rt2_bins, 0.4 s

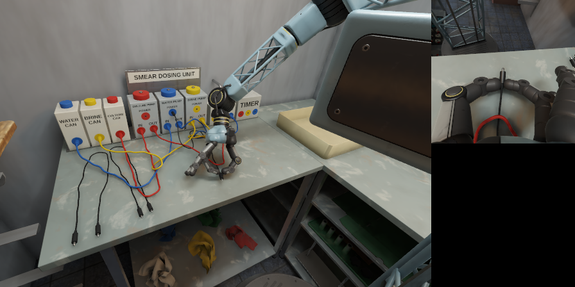R 484 -8 833, -52 44 -73, 49 86 17, 5, tips 0 -17 158, 30 109 168, 0 12 160, -30 112 167. Camera 119 391 1332, 59 -58 -56, -67 -74 7

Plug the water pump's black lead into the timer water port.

0 106 117 132 133 127 217 255 128 130 127 128 126 129 128 126 127 128 128 129
